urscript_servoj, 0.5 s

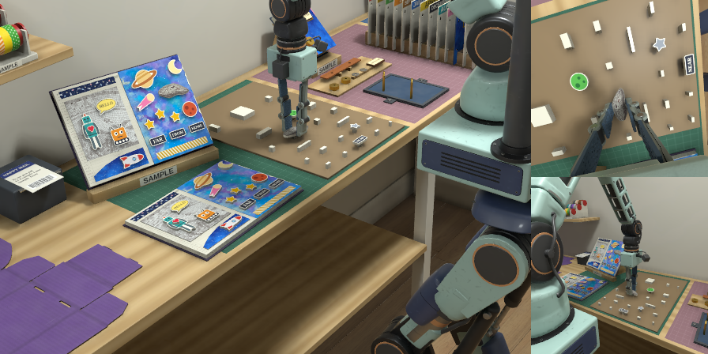R joints -14 38 -12 110 14 34 82, 492 35 39, -1 0 -100, -100 -1 1, 29. Torso joints 355. Base. Camera -633 1444 917, 57 -66 -49, -77 -63 -4
servoj([-0.2481, 0.6660, -0.2175, 1.9121, 0.2469, 0.5971, 1.4337])
rq_move(202)
set_torso([0.355])
set_base([0.000, 0.000, 0.0000])

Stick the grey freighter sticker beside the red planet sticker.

servoj([-0.2861, 0.6170, -0.2364, 1.9106, 0.2331, 0.6485, 1.4684])
rq_move(209)
set_base([0.000, 0.000, -0.0001])
